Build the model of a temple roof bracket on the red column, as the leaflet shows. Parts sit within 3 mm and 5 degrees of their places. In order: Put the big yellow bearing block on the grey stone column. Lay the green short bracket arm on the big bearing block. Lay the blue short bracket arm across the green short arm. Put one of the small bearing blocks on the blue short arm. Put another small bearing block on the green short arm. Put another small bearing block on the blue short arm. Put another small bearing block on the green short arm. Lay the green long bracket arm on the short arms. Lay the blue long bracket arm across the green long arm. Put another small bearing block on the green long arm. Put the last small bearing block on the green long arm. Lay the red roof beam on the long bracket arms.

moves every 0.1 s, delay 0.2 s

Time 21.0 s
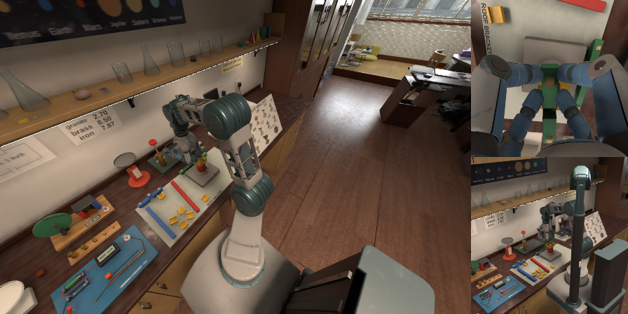C546 R439640384500600500481500598026t500478655i523500656m500523656r478500656e489553338

R500512500
hold
hold
hold
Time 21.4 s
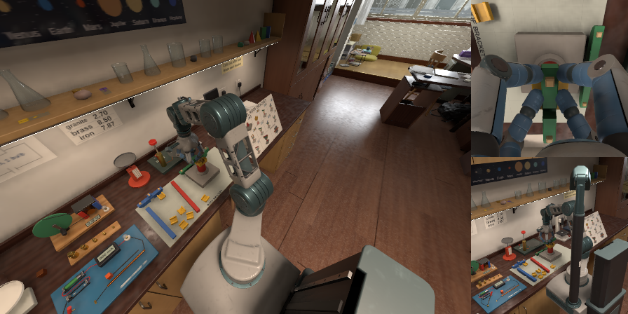C546 R439645387500600500487500599026t500478655i523500656m500523656r478500656e487554340

R500501500501500500500
R500503500503500500500t500521488i464501476r535501476
R500504500503500500500
R500504500502500500500
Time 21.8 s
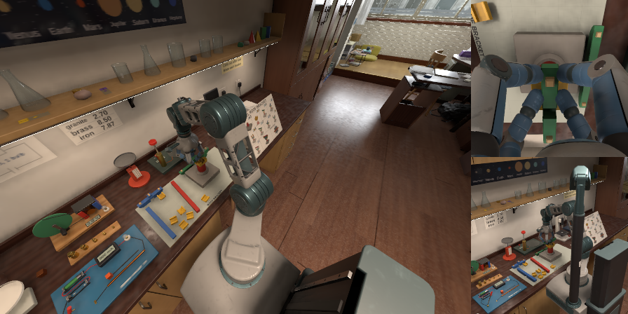C546 R439645387500600501487499599026t500478655i523500656m500523656r478500656e487553339

R500505500
R500505500
R500505500
R500505500
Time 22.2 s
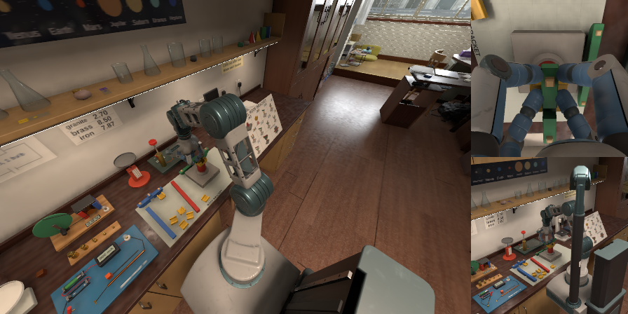C546 R439647387500600504487496599026t500478655i523500656m500523656r478500656e487553339

R500505500
R500505500
hold
R500502500
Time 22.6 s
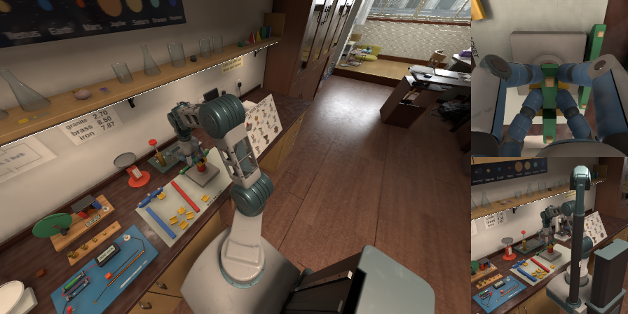C546 R439649387500600504487496599026t500478655i523500656m500523656r478500656e486554340

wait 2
Rt500511495i481501490m500480490r519501490
R500499501t500500501i499500500m500499500r499500500
Rt500498500i502500500m500502500r498500500
R500499500t500496500i504500500m500504500r496500500
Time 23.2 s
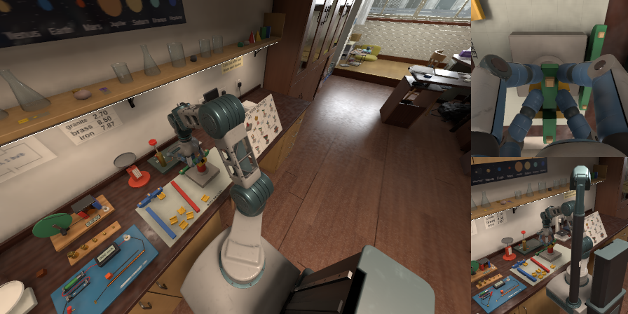C546 R439650387500600504487496599027t500477656i524500656m500523656r477500656e486554340

R500498500t500494500i506500500m500507500r494500500
R500496500t500492500i507500500m500508500r492500500
R500489500t500494501r494500501
R498482498500501500500i503500501m500503501
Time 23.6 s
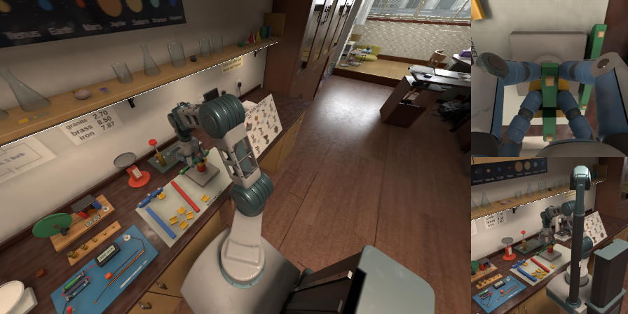C546 R439649388500600504487496599039t500471656i529500657m500529657r471500656e486554340

R486481491500504500500
R472485484500508500500t500504501i496500501m500495501r504500501
R461492478499511500500m500495500r504500500
R457499475499513500500t500505500i495500500m500494500r505500500
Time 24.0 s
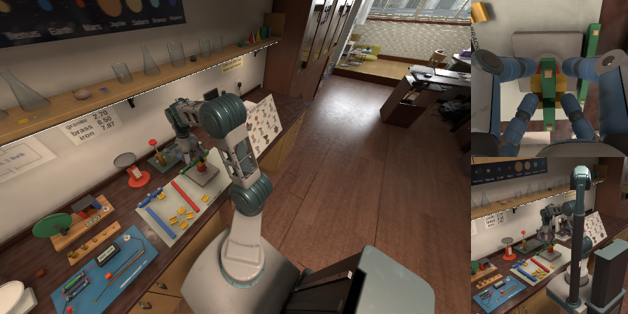C546 R435643385500600504491496600048t500467657i533500657m500534658r467500657e484552337

R457504474499515500500t500506500i494500500m500494500r505500500
R456506474499517500500t500502499i498500499m500498499r502500499
R457509475499517500500t500508497i488500495m500489495r511500496e470510498
R458511476499517501500t500501500i499500500m500499500r501500500
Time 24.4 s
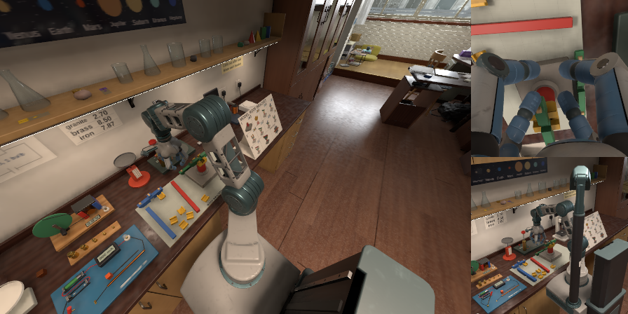C546 R417642374501600502512497599034t500474658i527500658m500527658r473500658e472554336

R460514476499517501500t500506498i491500497m500490497r509500497
R460518476500517501500t500510496i485500493m500484493r515500493
R460523477500517501500t500498502i503500502m500503502r498500502
R463527479499516501500t500494503m500509504
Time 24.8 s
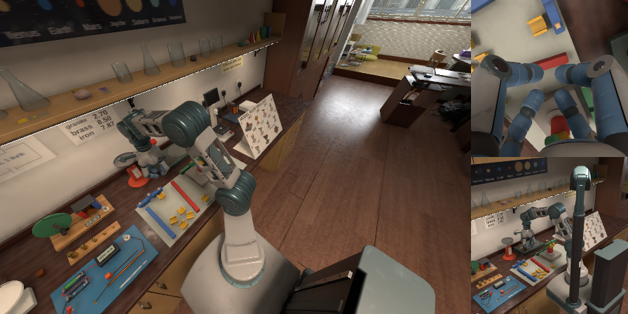C546 R399647364501600501538499593021t500479656i520500655m500519655r480500655e458559334

R472531483499513501500
R480532488500510501500
R490528494500507501500
R496522499500504501500i501500500r499500500
